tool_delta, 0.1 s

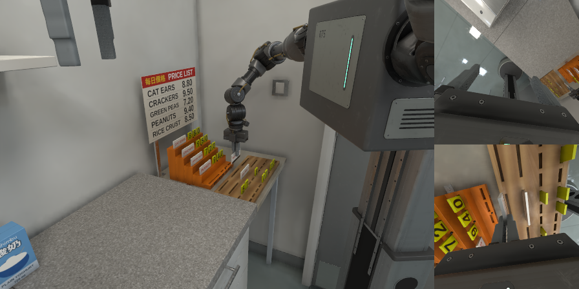R 81 520 1134, 0 100 0, 89 0 -46, 5. L -169 12 360, 0 100 0, -3 0 100, 110. Base. Camera 1435, -1 38 92, 100 2 0

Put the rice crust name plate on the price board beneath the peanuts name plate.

R451476500500500500495 L500500501 B500500500
